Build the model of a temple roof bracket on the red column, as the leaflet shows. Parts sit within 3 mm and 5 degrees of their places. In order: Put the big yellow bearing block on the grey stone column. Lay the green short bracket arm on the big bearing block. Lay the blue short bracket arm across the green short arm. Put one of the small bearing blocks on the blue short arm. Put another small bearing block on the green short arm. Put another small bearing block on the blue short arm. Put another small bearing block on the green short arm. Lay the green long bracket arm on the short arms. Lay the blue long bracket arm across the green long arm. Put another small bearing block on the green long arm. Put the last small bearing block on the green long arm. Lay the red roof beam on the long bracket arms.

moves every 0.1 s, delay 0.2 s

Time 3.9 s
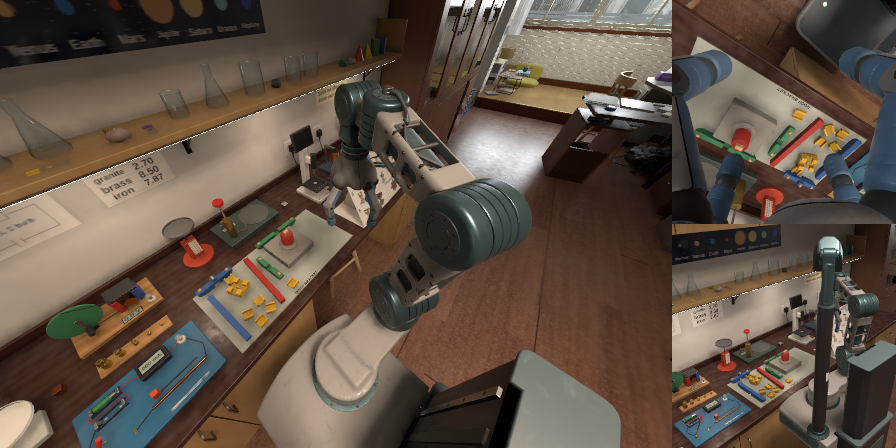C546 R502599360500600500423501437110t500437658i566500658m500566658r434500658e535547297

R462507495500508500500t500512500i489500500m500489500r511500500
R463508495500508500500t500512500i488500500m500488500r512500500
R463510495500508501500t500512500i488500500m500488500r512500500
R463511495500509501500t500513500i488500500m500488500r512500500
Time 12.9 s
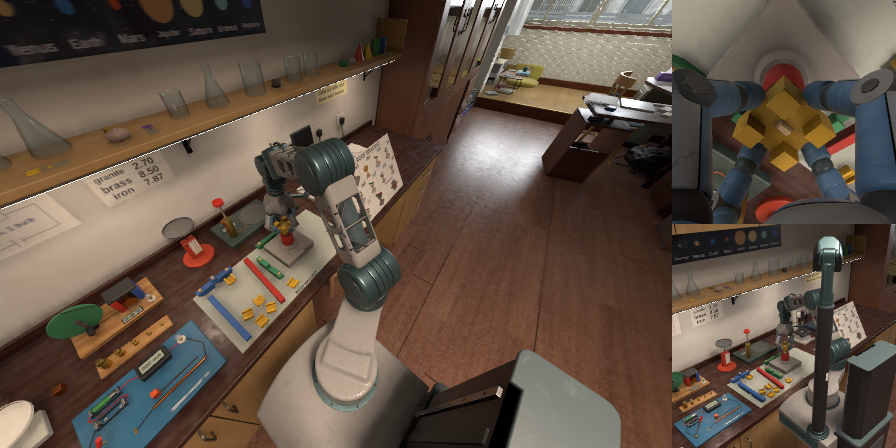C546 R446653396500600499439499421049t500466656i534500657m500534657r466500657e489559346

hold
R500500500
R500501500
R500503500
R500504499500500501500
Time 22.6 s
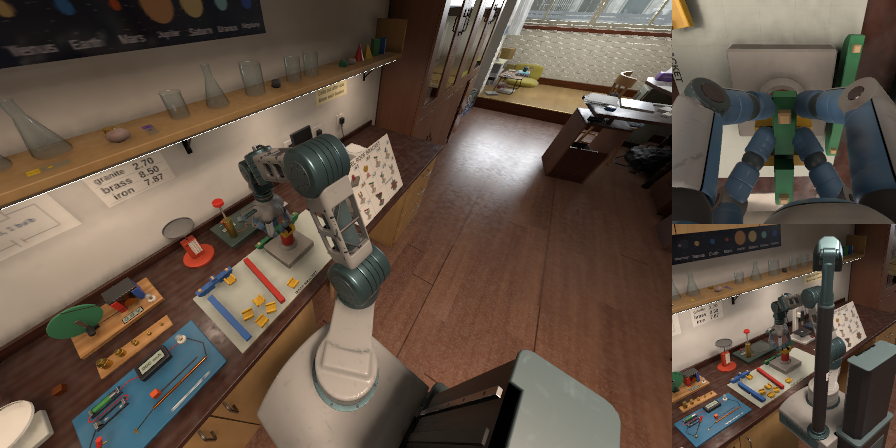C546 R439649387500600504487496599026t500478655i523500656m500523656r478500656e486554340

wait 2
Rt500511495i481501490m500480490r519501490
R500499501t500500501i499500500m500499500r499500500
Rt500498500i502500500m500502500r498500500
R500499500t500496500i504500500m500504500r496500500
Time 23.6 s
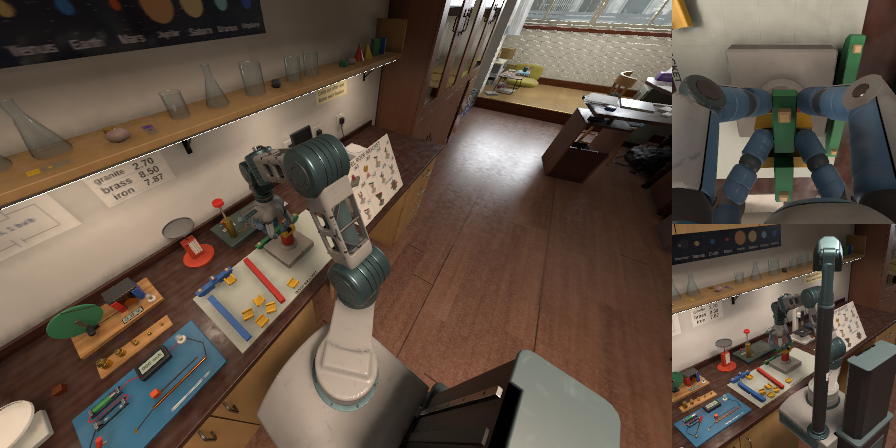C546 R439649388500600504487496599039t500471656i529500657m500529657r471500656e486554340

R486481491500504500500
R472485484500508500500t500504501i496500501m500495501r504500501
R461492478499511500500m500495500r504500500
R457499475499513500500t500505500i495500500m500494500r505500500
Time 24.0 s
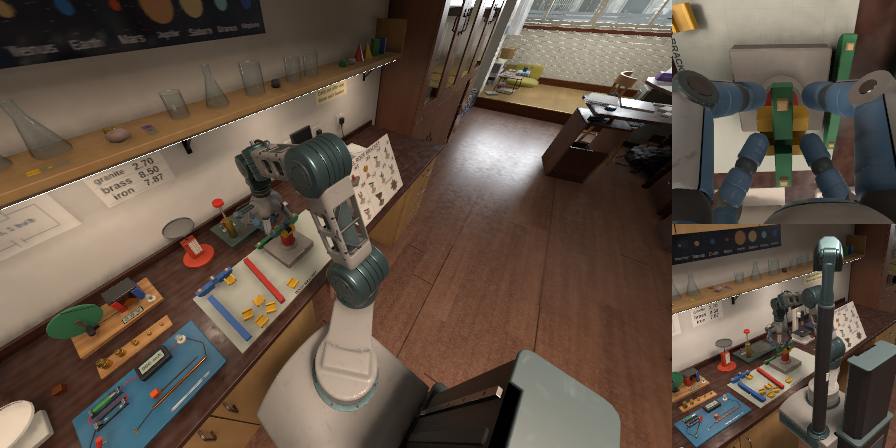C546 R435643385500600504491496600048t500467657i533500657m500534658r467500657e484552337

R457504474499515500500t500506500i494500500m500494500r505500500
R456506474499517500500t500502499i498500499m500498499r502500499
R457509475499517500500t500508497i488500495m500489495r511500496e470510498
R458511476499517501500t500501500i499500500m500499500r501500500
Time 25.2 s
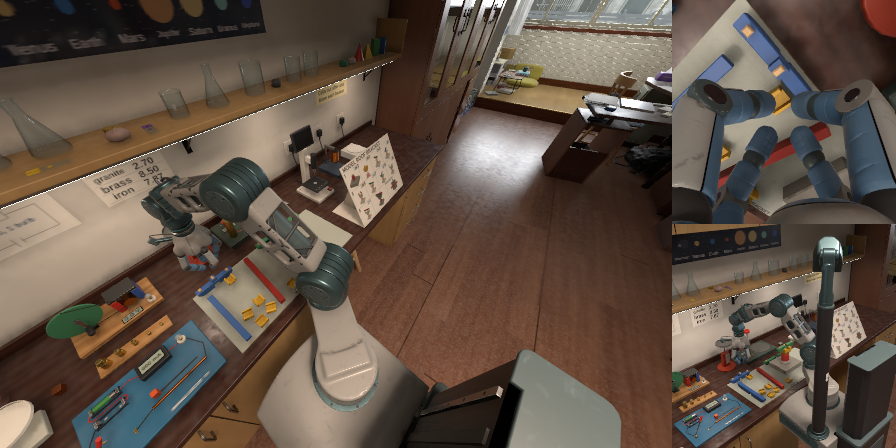C546 R385660356501600500557500582028t500476657i523500657m500523657r477500657e445565333

R500512500
R501504500
hold
R500500500
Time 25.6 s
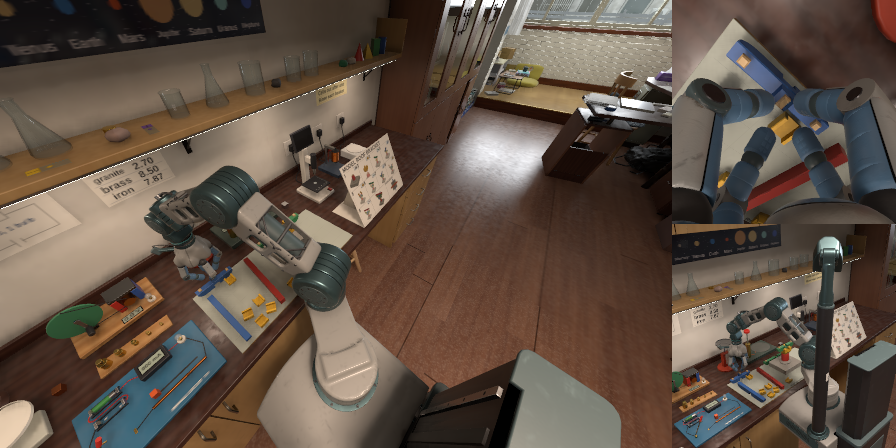C546 R383668355501600500561500579030t500476658i525500658m500524658r476500658e442567334

R499501499
R500508499
R500516500
R500520500
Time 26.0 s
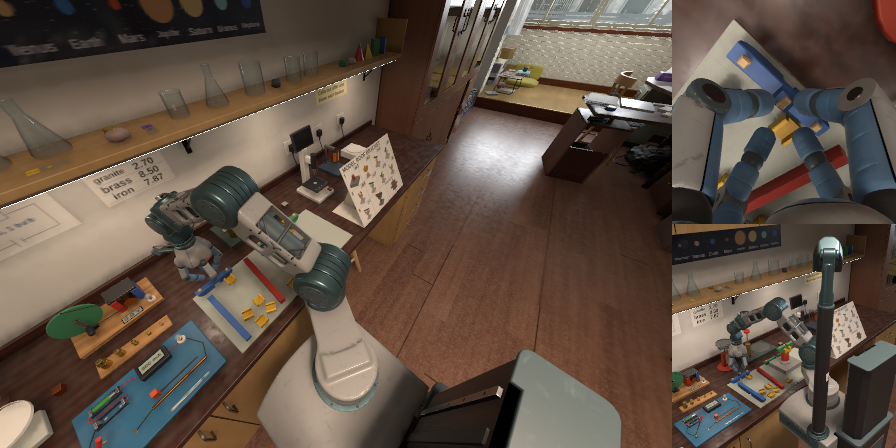C546 R383669354500600500561500579030t500476658i525500658m500524658r476500658e441568334

R500519500t500505500i495500500m500495500r505500500
R500513500
R501508500t500505500i495500500m500495500r505500500
Rt500505500i495500500m500495500r505500500
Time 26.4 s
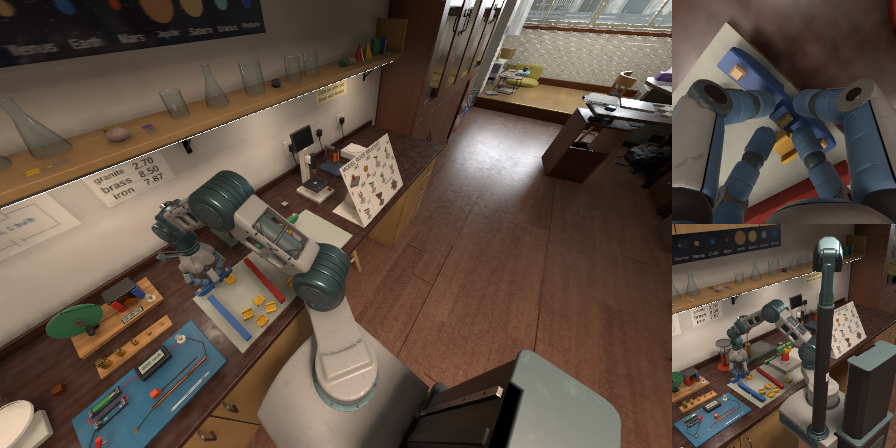C546 R383677354500600500561500579023t500479658i522500658m500521658r479500658e439571335

Rt500505500i495500500m500495500r505500500
Rt500501500i495500500m500499500r505500500
Rt500500499i499500500r503500500
R500499500t500512494i485500492m500483491r515500492
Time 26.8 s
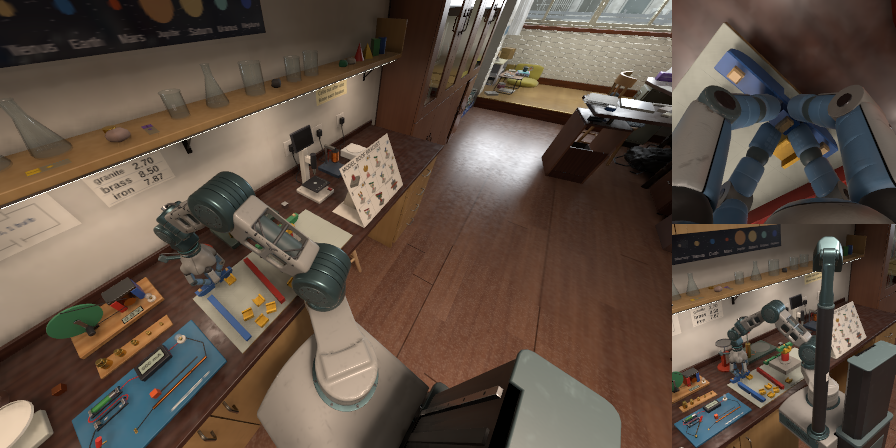C546 R383677354500600500561500579017t500482658i517500658m500518658r483500658e439571335

R500490500t500522488i471500481m500469481r529500481e507498500
R501478501500499500500t500528482i461500470m500460470r538500470
R504466503500493500500i462500471m500461471r537500471
R506459505499487499500t500526483i463500472
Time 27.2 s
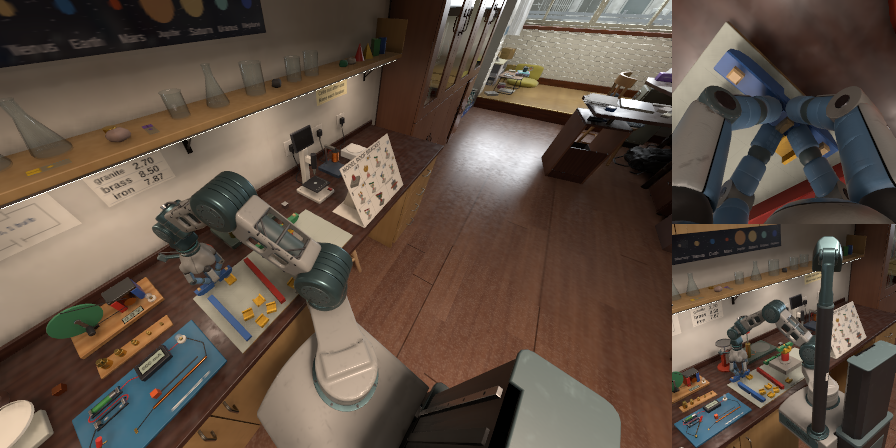C546 R383673355500600500561500579013t500484657i515500657m500517657r485500657e441570334

R512459508499484498500
R517462511499482498500
R520467514499481497500
R522472515499480497500
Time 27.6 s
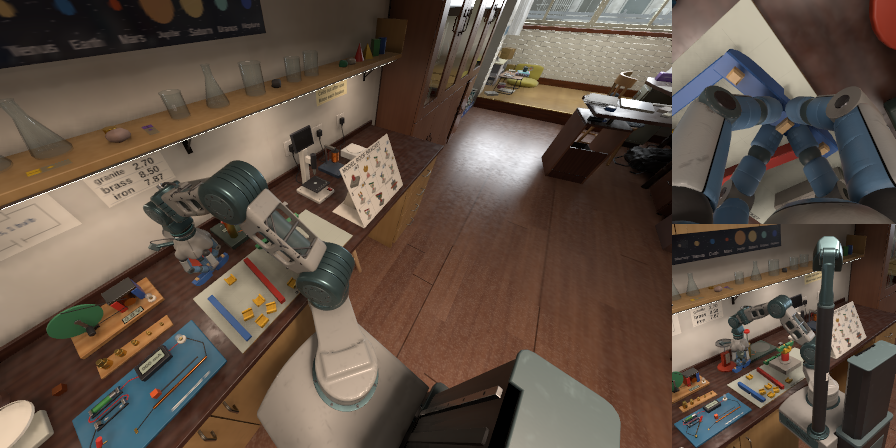C546 R388656358502600499541500591013t500485657i515500657m500517657r486500657e449563334

R523478516499480497500
R525480516499481497500
R524482516500481497500
R525485516500481497500
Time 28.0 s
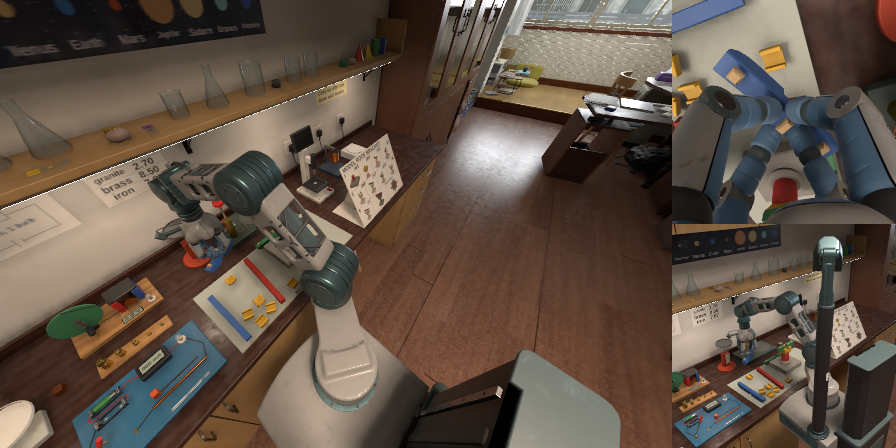C546 R398645364506600499513500599013t500485657i515500657m500517657r486500657e457559335

R525487516500481497500
R525487517500481497500
R526488517501481497500
R526490518501481497500
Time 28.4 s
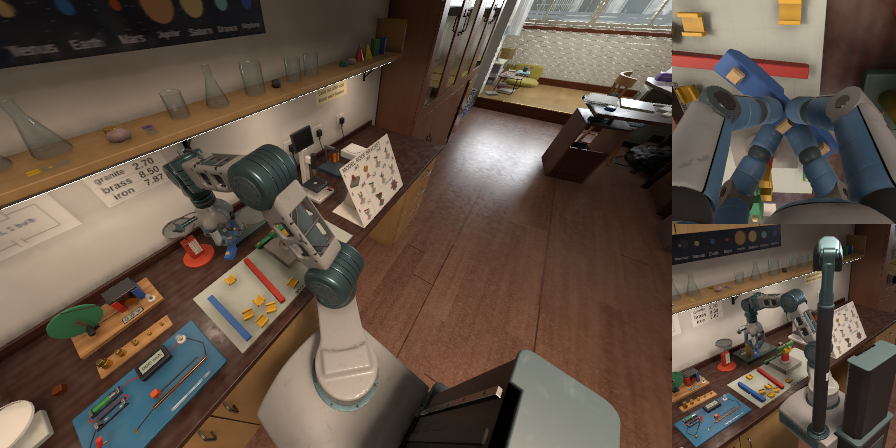C546 R409639372509600501484500599013t500485657i515500657m500517657r486500657e463557335

R527491518501481497500
R528492518501481498500
R530493518501481498500
R531494520502481497500
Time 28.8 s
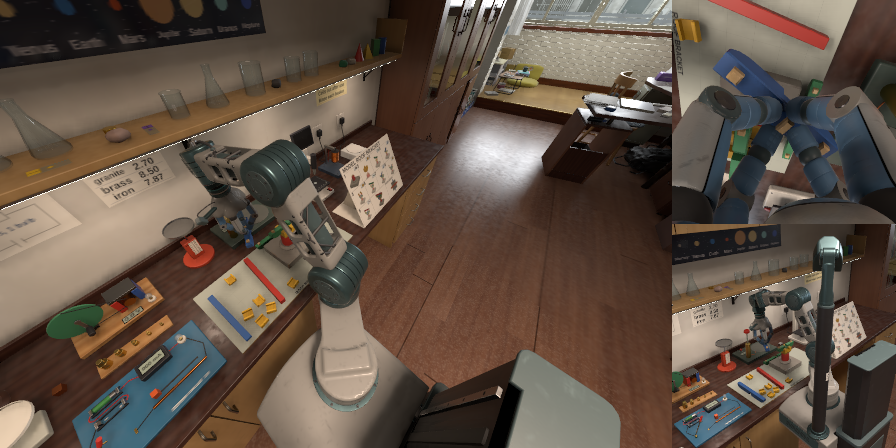C546 R421635379511599505456500590013t500485657i515500657m500517657r486500657e470554335

R532496522502481497500
R534497522502482497500t500525484i463500471
R535500522502483498500
R532505521502485498500
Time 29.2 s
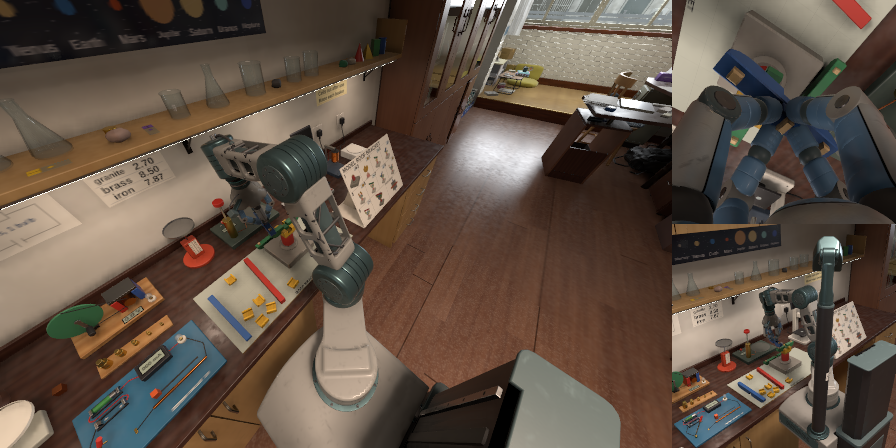C546 R435633389512599511433500574013t500485657i515500657m500517657r486500657e478552335

R522512514501489499500
R511517507501494499500e508504504
R503512502
hold
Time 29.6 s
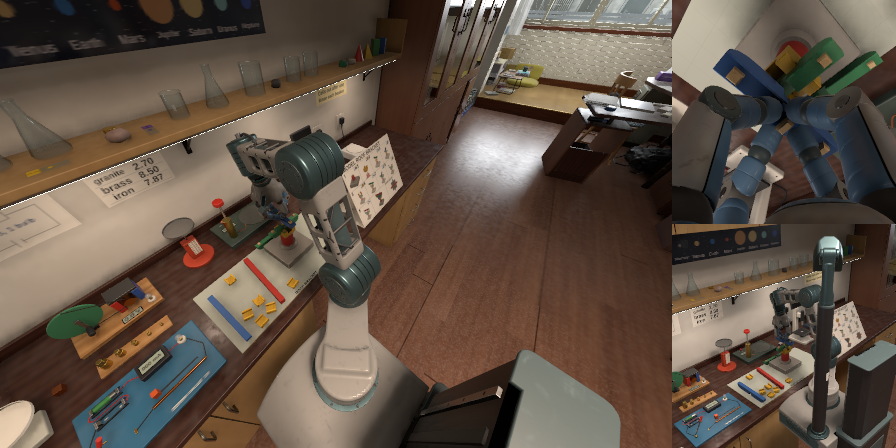C546 R445637395512598515421500562013t500485657i515500657m500517657r486500657e484552336

hold
hold
hold
R500501500500500501500
R500503500
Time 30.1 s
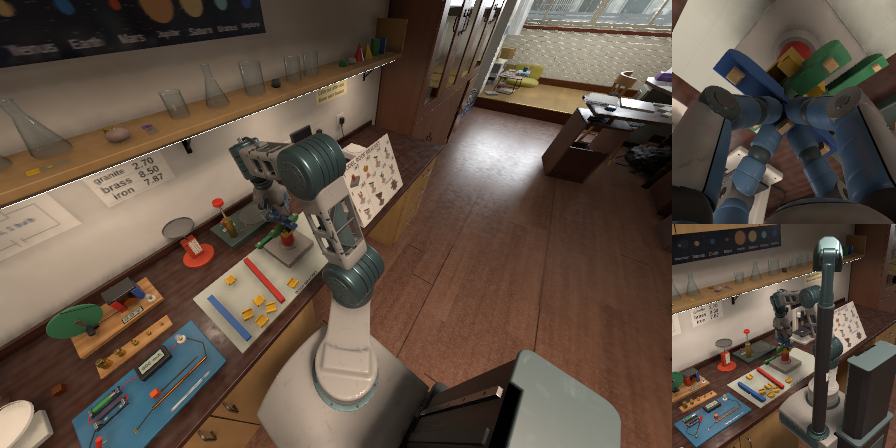C546 R445638395512598515421500562013t500485657i515500657m500517657r486500657e484552337

R501504501500500501500
R501505501
R501505500
R500505500
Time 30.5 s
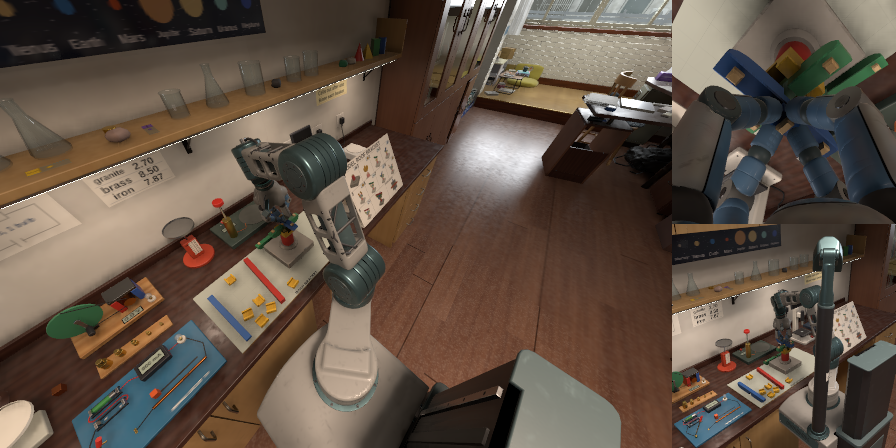C546 R445640395511598515421499562013t500485657i515500657m500517657r486500657e485552337

R500505500
R500506500
R499505499
R498502498
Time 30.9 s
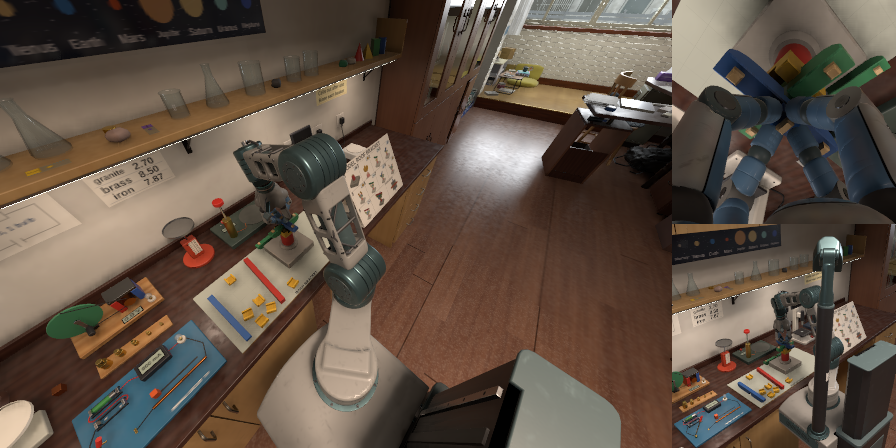C546 R445643395511598515421499562013t500485657i515500657m500517657r486500657e485553338

R499500498498500502500
R501500501493500506500t500524485
R503501504490500508500
R503501505490500507500
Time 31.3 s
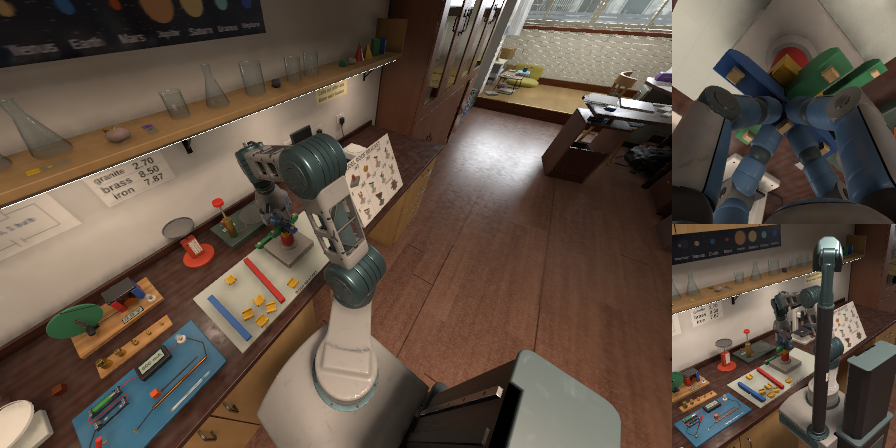C546 R445643395507599511421499562013t500485657i515500657m500516657r486500657e486553339

R503502503493500505500
R502503502496500504500
R501505501
R501506501
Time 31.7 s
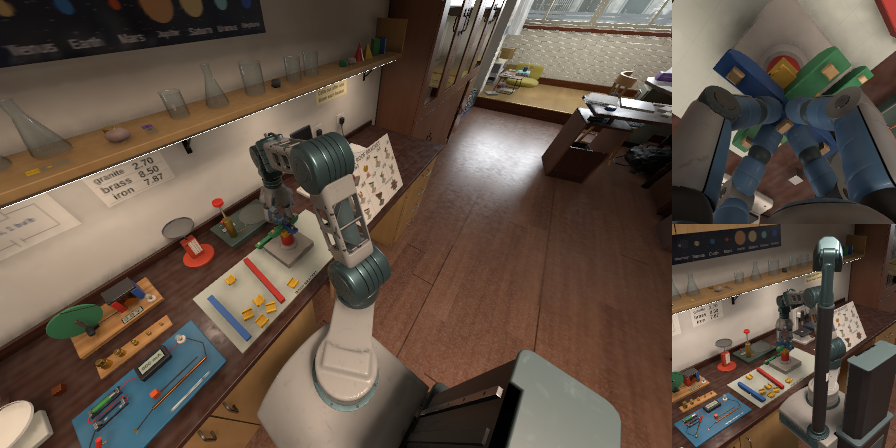C546 R446644396499600501421499562013t500485657i515500657m500516657r486500657e489554343

R500505500
hold
Rr537500470
hold
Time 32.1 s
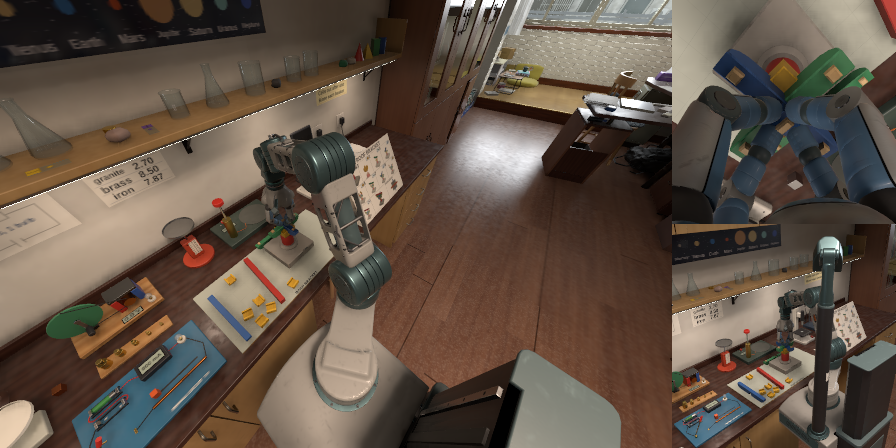C546 R446646396498600500422499562013t500485657i515500657m500516657r486500657e489555344

hold
Rt500517490i472500481m501471481r528500481
Rt500505498i491500496m500491496r509500496
R500499500t500499500i501500500m500501500r499500500
Rt500497500i503500500m500503500r497500500
R500498501t500495499i505500499m500505499r494500499
R499496500t500499499i501500499m500501499r498500499
R498489499t500492500i508500500m500508500r491500500
R496482497t500490501i511500501m500509501r489500501
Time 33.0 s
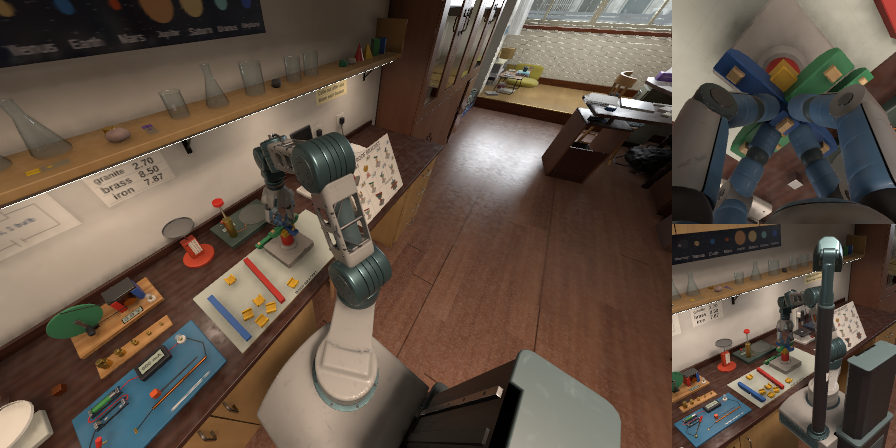C546 R446645396498600500422499562022t500480657i520500657m500521657r481500657e489554343

R485484488
R472490478m500505500
R463498470i502500500r498500500
R460504468
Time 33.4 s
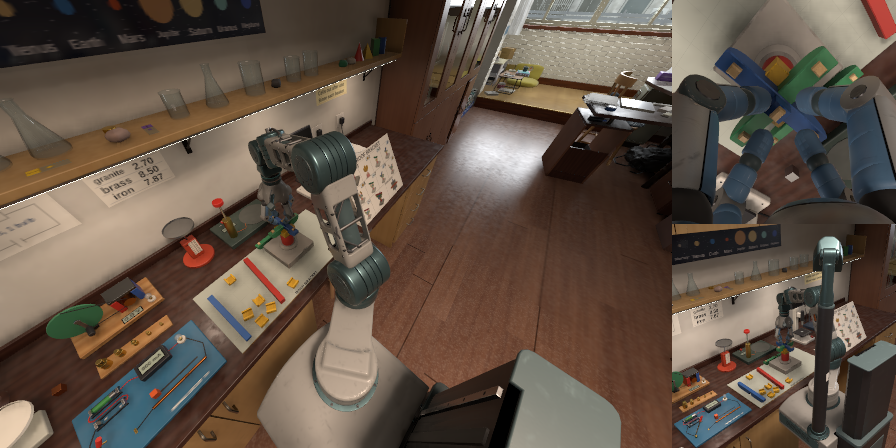C546 R441639393498600500422498562040t500470657i529500658m500529658r471500658e487553340

R460508468500501500500
R460512468
R461515468500501500500
R462518469e474508497
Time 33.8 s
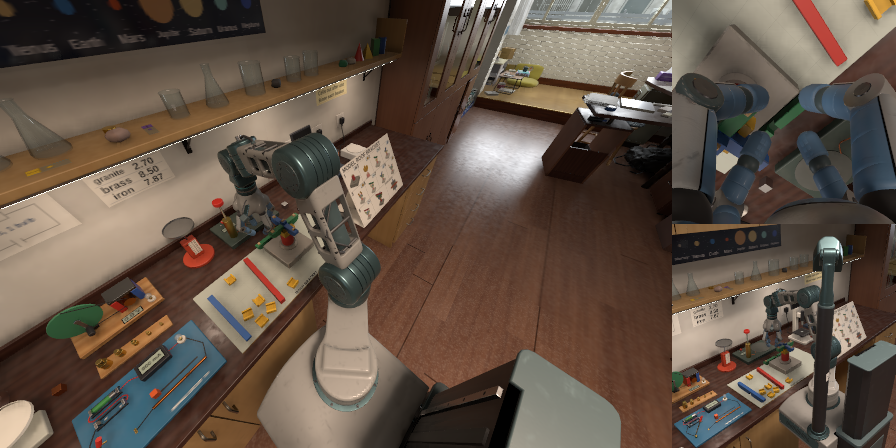C546 R424641379499600500422499563042t500470657i530500658m500531658r470500658e478553337

R464522471500501500500
R467526473
R468532475500501500500
R472536477
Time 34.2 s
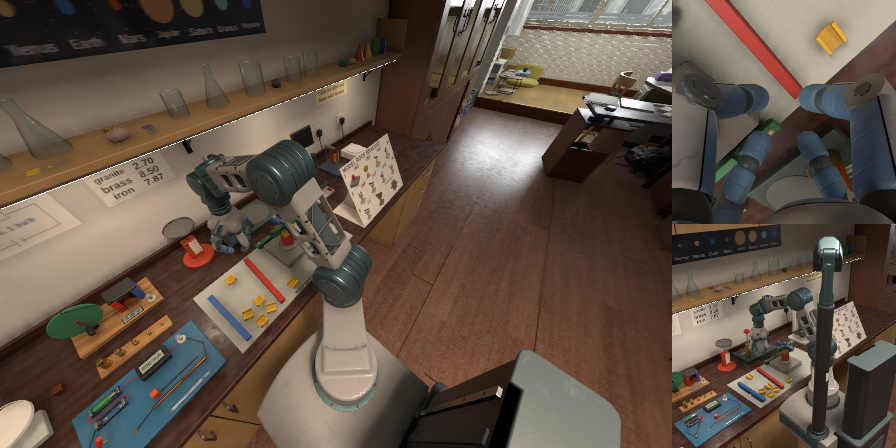C546 R408650366499600501423499564042t500470657i530500658m500531658r470500658e465557335

R479538483
R486537489
R494531495
R499523498
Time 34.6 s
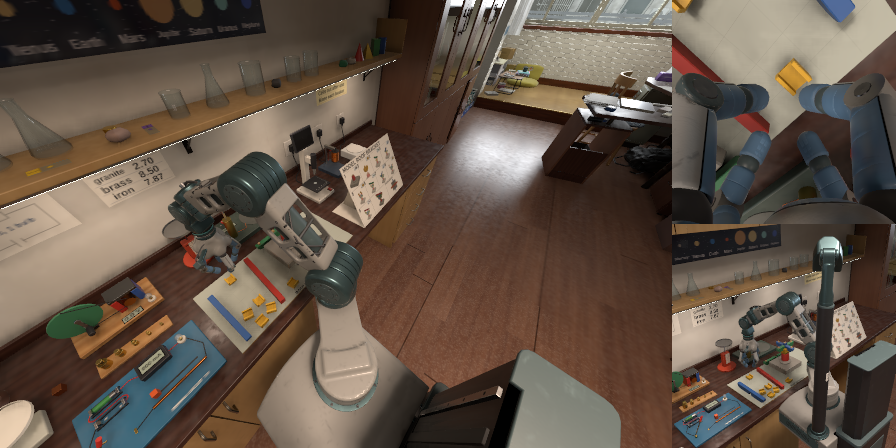C546 R397666358500600500424500564042t500470657i530500658m500531658r470500658e453563335

R501513500
hold
hold
R500499500
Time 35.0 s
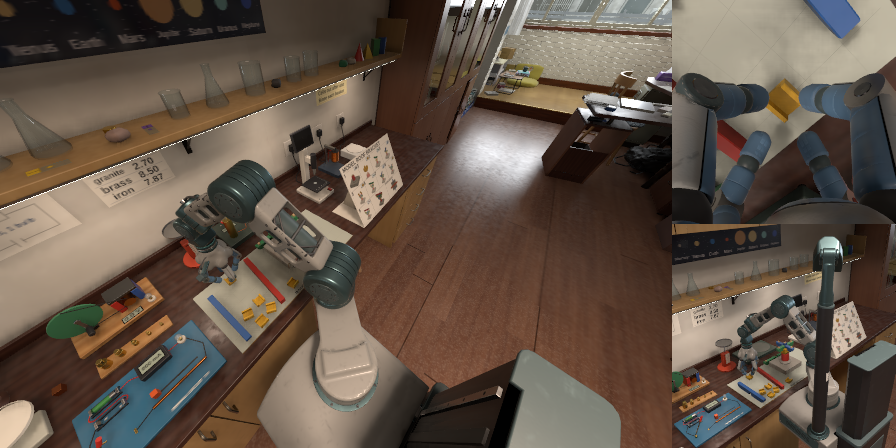C546 R396674357500600500423500564042t500470657i530500658m500531658r470500658e450565336

hold
hold
R500509499
R500518499499501499500
R500521500
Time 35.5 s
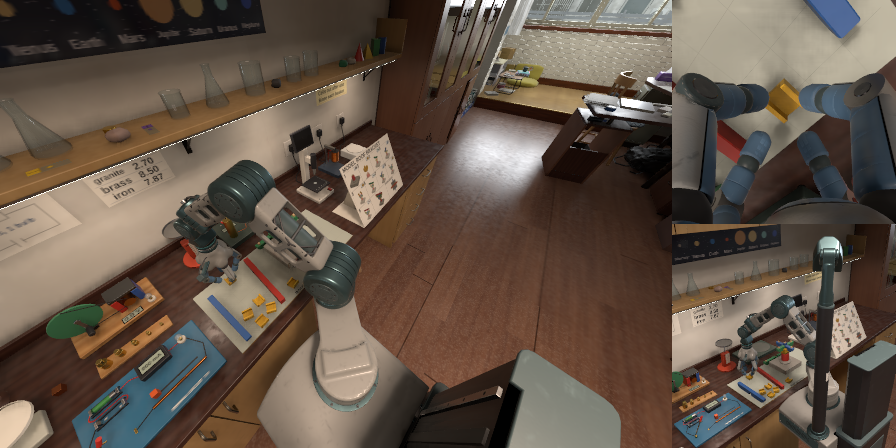C546 R396674357499600501423499564042t500470657i530500658m500531658r470500658e449566336

R499518501t500505500i494500500m500495500r506500500
R500513500
R500507499t500505500i494500500m500495500r506500500
R500503499t500505500i494500500m500495500r506500500
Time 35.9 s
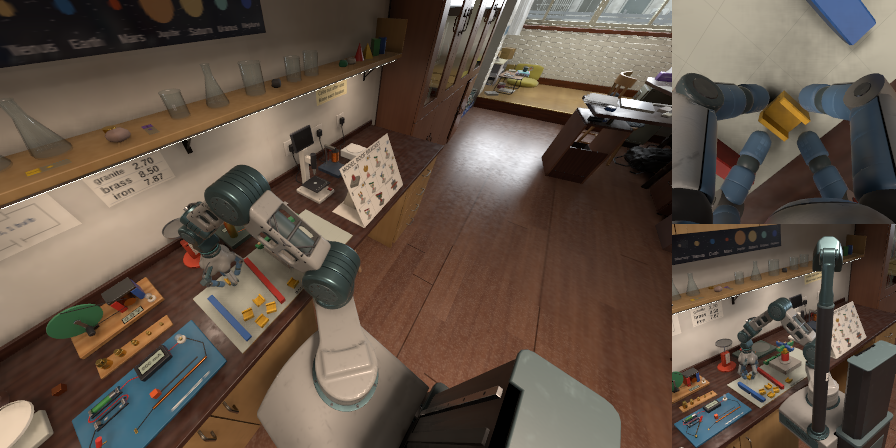C546 R396683357501600499424501565037t500472657i528500658m500529658r472500658e446570337

R500501500t500505500i494500500m500495500r506500500
Rt500501500i500500499m500498500r501500500
Rt500510495i484500492m500485493r517500492
R500499500t500519489i469500482m500471483r531500481
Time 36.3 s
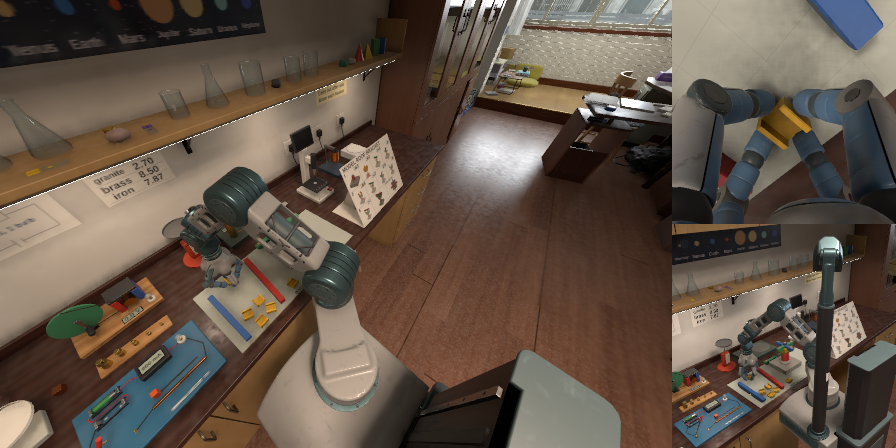C546 R396684356500600500424501565029t500477658i524500659m500524658r476500659e445570337

R500490500t500526484i460500472m500461473r541500471
R501478501i461500473
R504466504
R507458508500499500500t500524486
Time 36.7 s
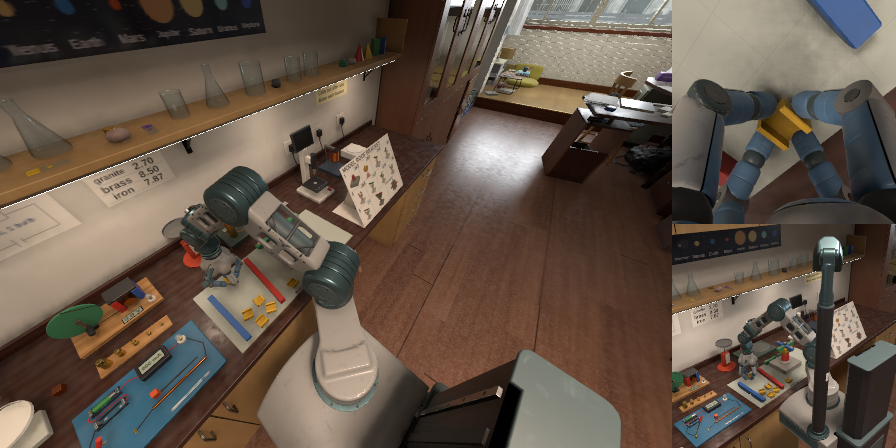C546 R396681356500600500424500565025t500479656i522500657m500523657r478500658e447568337

R512455514e526484500
R517455521e528487503
R522458527500499499500
R524461531
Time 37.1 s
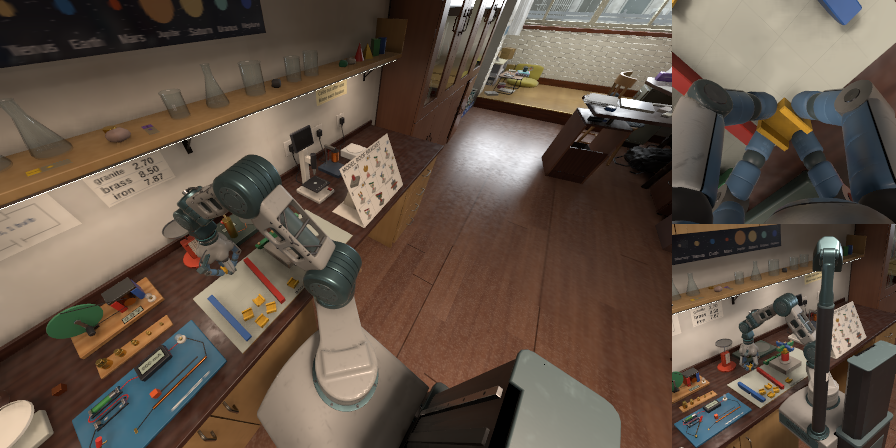C546 R400663361500600500423500564025t500479656i522500657m500523657r478500657e459560336

R526467534
R529471537500499499500
R531476538
R531479539500499500500
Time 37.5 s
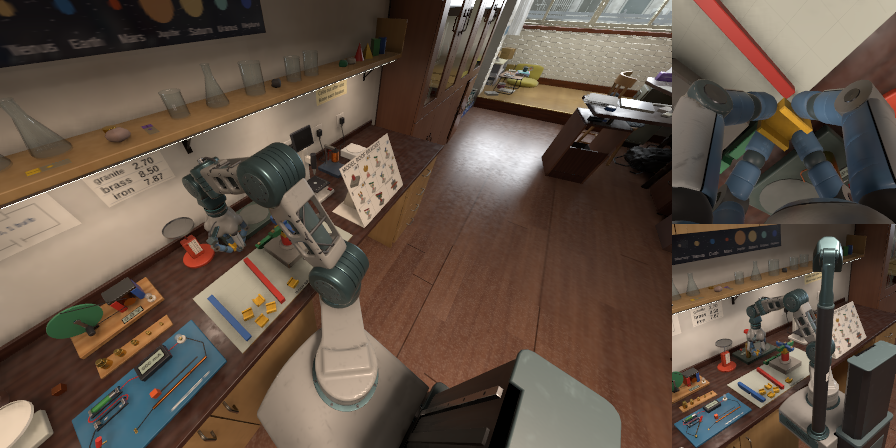C546 R411647374500600500423500563025t500479656i522500657m500523657r478500657e469556339

R533484541
R533488541
R531494538501499499500
R527500533
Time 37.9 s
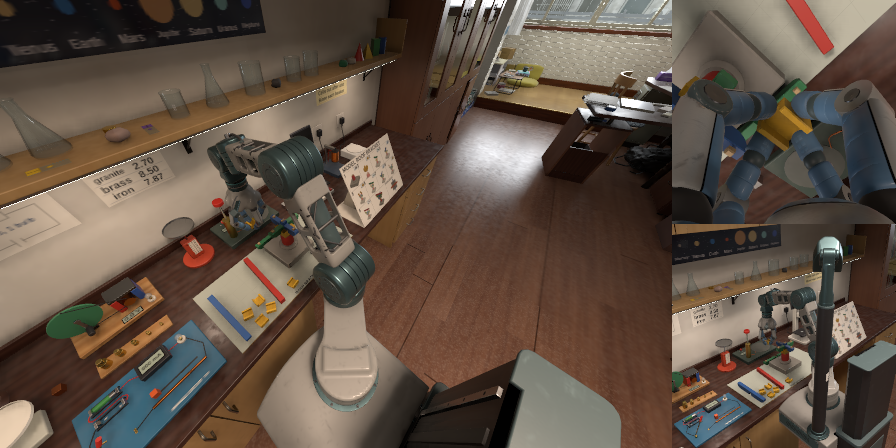C546 R425639392500600500422500562025t500479656i522500657m500523657r478500657e476556344

R518508522
R508514511
R502511504
hold
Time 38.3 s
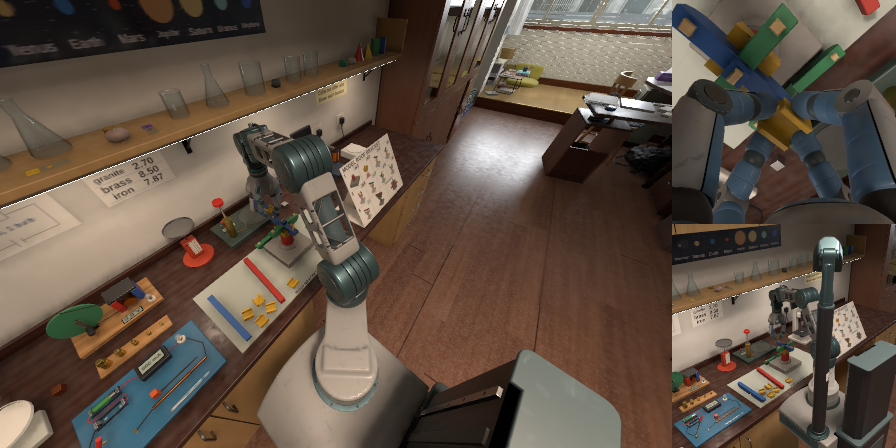C546 R435640404501600500421500562025t500479656i522500657m500523657r478500657e478558349

hold
hold
hold
R501502500
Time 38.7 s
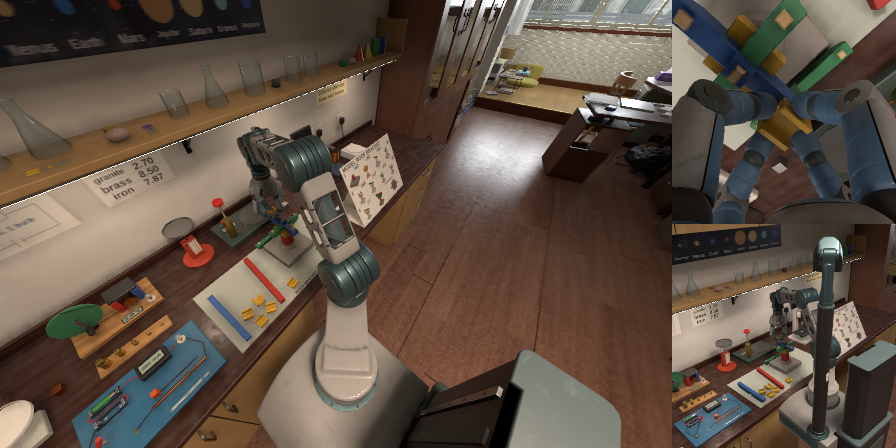C546 R435642404501600501421500562025t500479656i522500657m500523657r478500657e478559349

R502504500500501500500
R501504500
R500504500
R500504500
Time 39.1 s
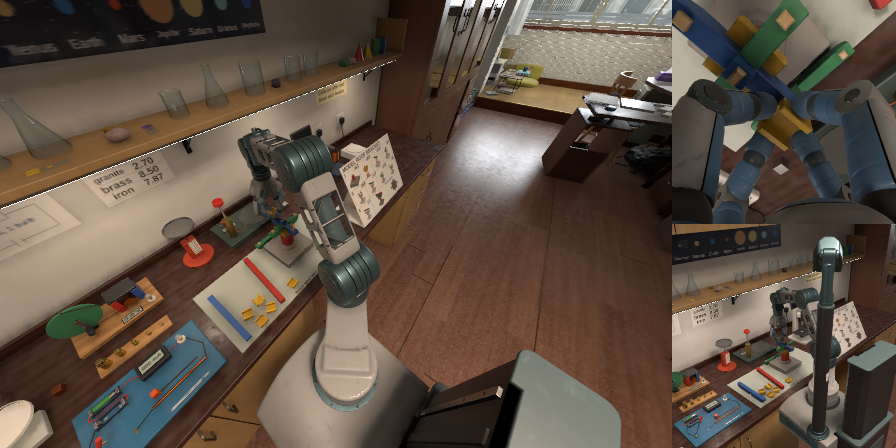C546 R436643404501600501422500562025t500479656i522500657m500523657r478500657e478559349

R500504500
R500504500
R500504499
hold
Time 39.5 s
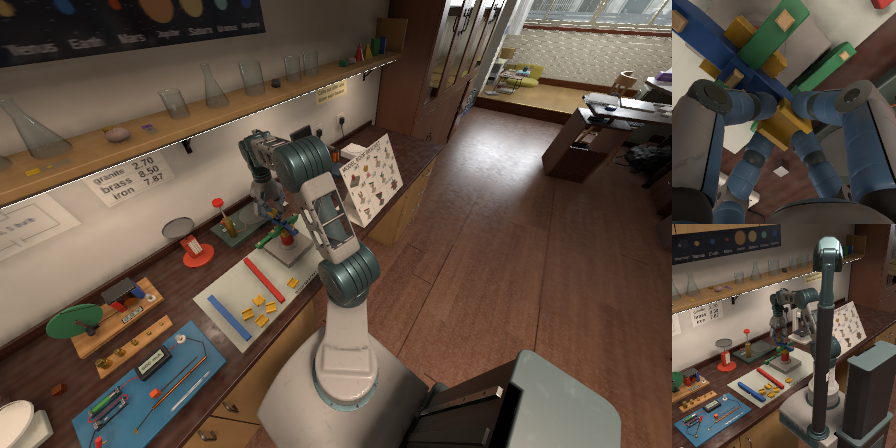C546 R435645404501600501422500562025t500479656i522500657m500523657r478500657e478559350

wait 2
Rt500512494i479500489m500479489r522500488
Rt500501500i499500500m500501500r499500500
R500499500t500498500i502500500m500502500r498500500
Rt500496500i504500500m500504500r496500500
R500498500
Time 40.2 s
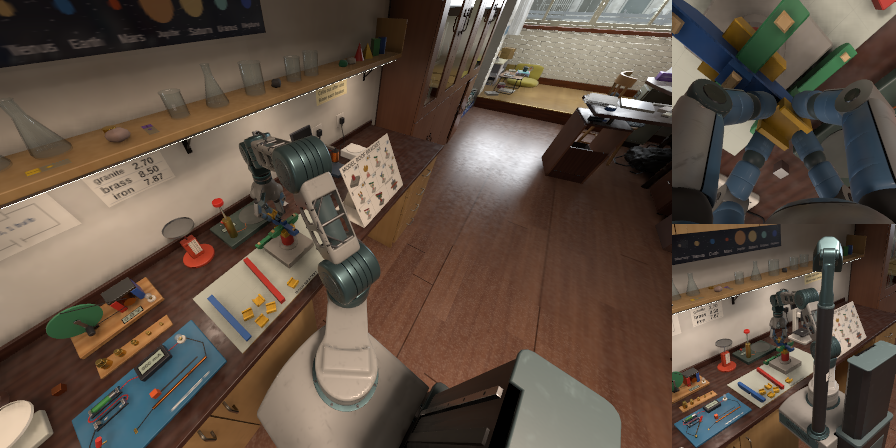C546 R436646404501600501422500562028t500477657i523500658m500524657r476500658e478559350

R500496500t500501500i500500499m500499500r501500500e503502501
R500489500t500497500i504500500m500503500r496500500
R501482498t500496501
R503478489500499500500i504500500m500504500
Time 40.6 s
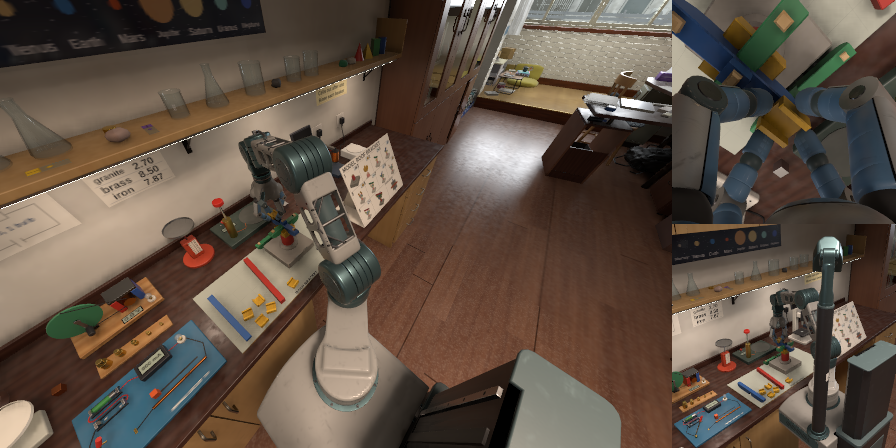C546 R436644404501600501422500562032t500475657i526500657m500526657r474500658e479559350

R508480478t500497501i502500500
R514490465500498500500
R517502457499497500500t500499500
R519510454499496500500
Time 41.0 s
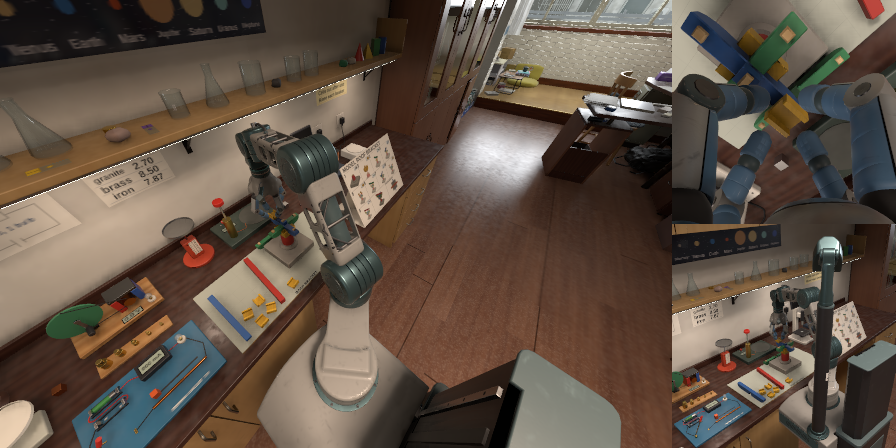C546 R438636398501600501421500561041t500470658i530500657m500530657r470500658e485554342

R519514454499496500500
R518518455499496500500
R516521457499496500500
R515526459499496500500
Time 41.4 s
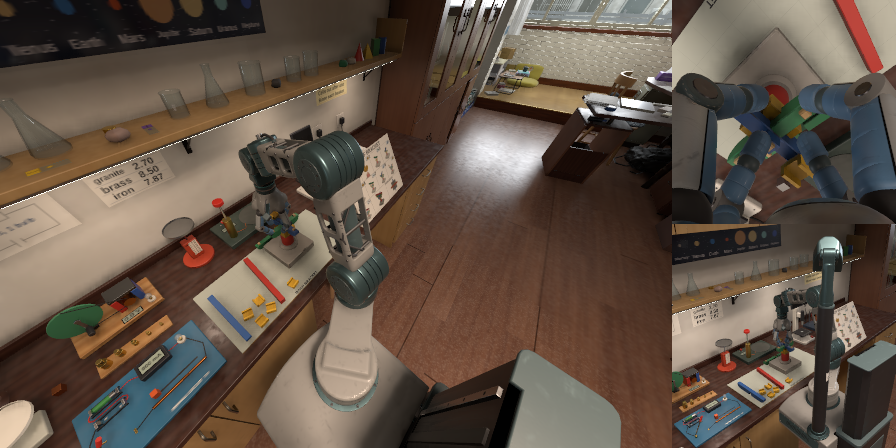C546 R446641378500600501418500557042t500470658i530500657m500530657r470500658e496549330

R515530461499496500500
R513535466499496500500
R511538472499496500500
R508540480499497500500
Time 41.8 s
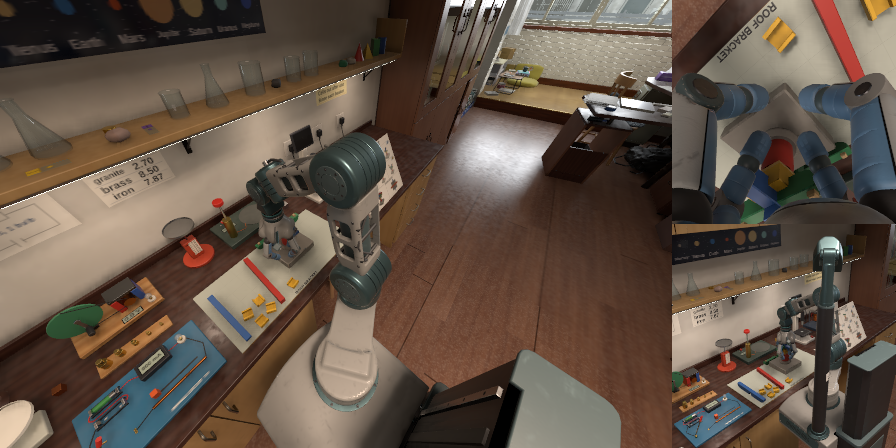C546 R452653360500600501414500552042t500470658i530500657m500530657r470500658e500547325

R505538488499498500500e486507511
R503531494e486510512
R502523498
R500512500
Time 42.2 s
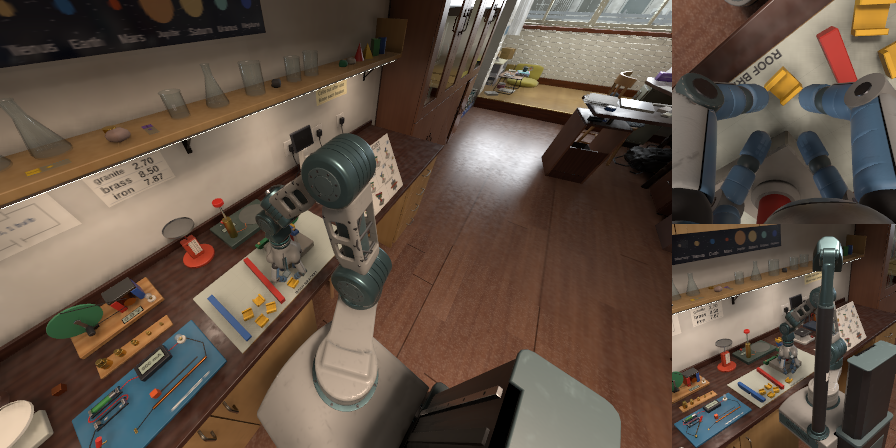C546 R455670353501600500412501548042t500470658i530500657m500530657r470500658e494550329

hold
R501500500
hold
R500501501
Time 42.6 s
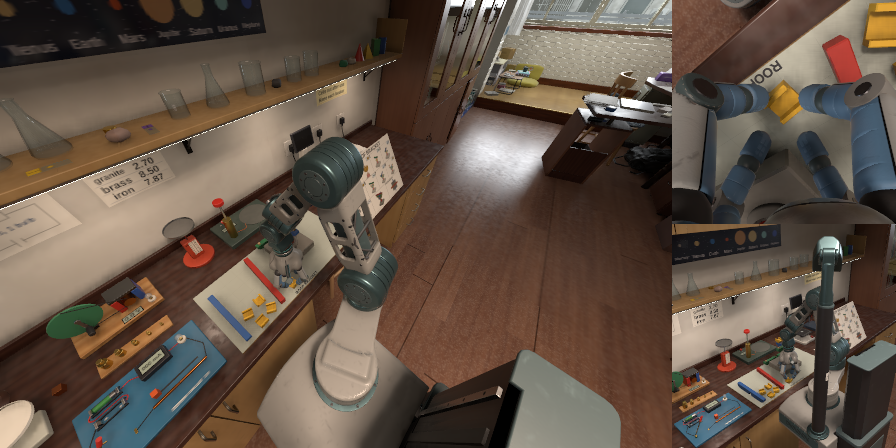C546 R455674353500600500412500548042t500470658i530500657m500530657r470500658e492551330

R500508501
R500516500
R500520500
R500519500t500505500i495500500m500495500r506500500
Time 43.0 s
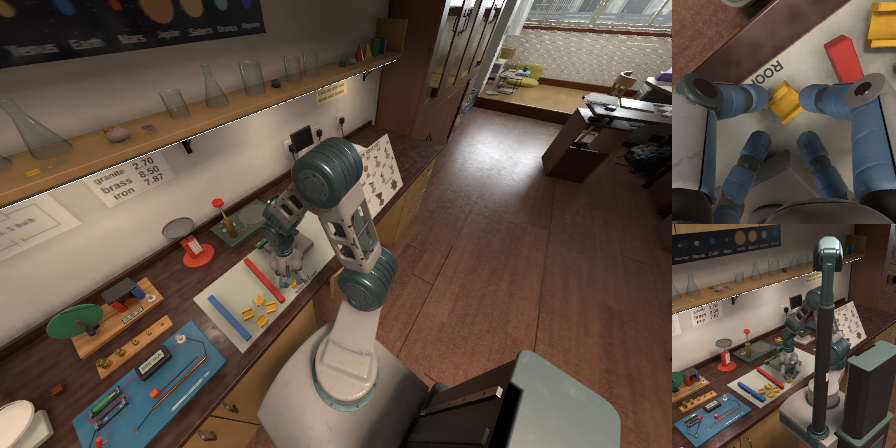C546 R455677353500600500412500548042t500470658i530500657m500530657r470500658e489553332

R500514500
R500508500t500505500i495500500m500495500r506500500
Rt500505500i495500500m500495500r506500500
Rt500505500i495500500m500495500r506500500
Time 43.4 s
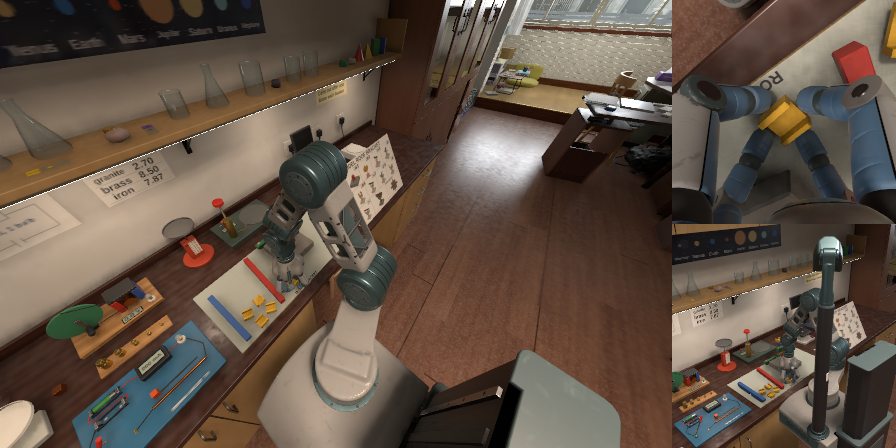C546 R456684353501600500412501548034t500474658i526500657m500527657r475500658e485555335

Rt500501500i499500500m500499500r502500499
Rt500510495i484500493m500484493r517500492
R500499500t500520489i470500482m500470482r531500481
R500491500t500526484i460500473m500461473r540500472
